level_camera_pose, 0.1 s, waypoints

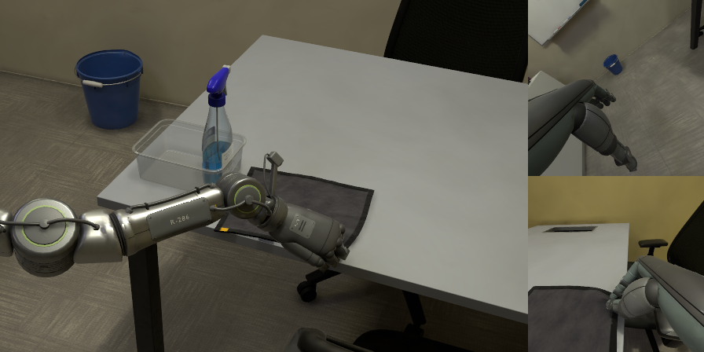R 151 926 1146, 33 80 50, 86 -3 -51, 0, tips 20 44 149, 20 63 150, 8 52 88, -12 48 78, -26 46 71. L -1041 935 1740, 0 100 0, -33 0 -94, 114, tips 18 13 147, 25 -124 148, 5 -124 149, -15 -125 145, -33 -123 122. Camera 1694, 1 56 83, 100 -2 0
R538731537533580550586497449000t500500500i500500500m500500500r500500500l500500500 L240734685500600500467500406114t500500500i500500500m500500500r500500500l500500500

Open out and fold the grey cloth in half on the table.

R535726537533580550586497449000t504542478i509458477m500500497r500500497l501500498
